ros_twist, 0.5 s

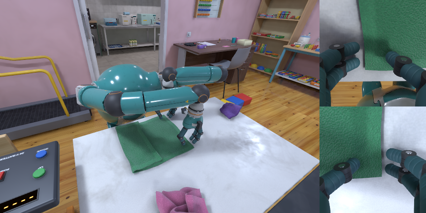R 553 109 783, 0 -4 -100, 2 100 -4, 34, tips 0 -26 145, 12 26 147, -12 24 147. L 344 112 782, 0 -4 -100, -3 -100 4, 34, tips 0 26 145, 12 -25 146, -12 -25 147. Base. Camera 903 -248 1279, -72 42 -55, 48 88 3

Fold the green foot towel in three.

right_twist: {linear: {x: -0.001, y: -0.008, z: -0.016}, angular: {x: 0.00, y: 0.00, z: 0.00}}
right_gripper: {position: 0.017}
right_thumb: {thumb_x: 0.000, thumb_y: 0.016, thumb_z: 0.000}
right_index: {index_x: 0.000, index_y: -0.016, index_z: 0.000}
right_middle: {middle_x: 0.000, middle_y: -0.017, middle_z: 0.000}
left_twist: {linear: {x: 0.000, y: -0.007, z: -0.014}, angular: {x: 0.00, y: 0.00, z: 0.00}}
left_gripper: {position: 0.019}
left_thumb: {thumb_x: 0.000, thumb_y: -0.015, thumb_z: 0.000}
left_index: {index_x: 0.000, index_y: 0.015, index_z: 0.000}
left_middle: {middle_x: 0.000, middle_y: 0.013, middle_z: -0.001}
cmd_vel: {linear: {x: 0.000, y: 0.000}, angular: {z: 0.000}}
